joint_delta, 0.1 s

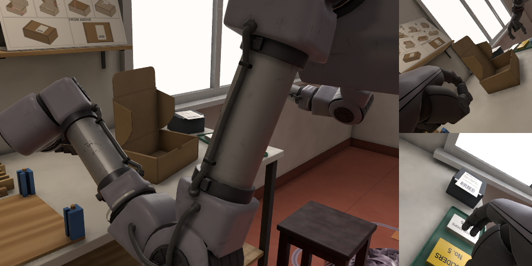R joints 9 33 89 23 -63 27, 533 -502 93, 4 10 -99, 91 -40 0, 73, tips 15 3 125, 24 91 125, 5 91 125, -11 40 66, -27 38 60. L joints 3 17 120 59 -70 -37, 494 182 176, 28 -34 -90, -56 70 -44, 0, tips 33 -78 94, 26 -111 121, 5 -40 64, -11 -37 59, -27 -36 54. Torso joints 487. Base. Camera -124 616 472, 55 -77 -31, -81 -59 3

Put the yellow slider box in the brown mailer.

R519473430488547467501t500500500i500500500m500501500r500500500l500500499 L500499500499500500500t500500500i500499499m500499500r500500500l500501500 B500500500
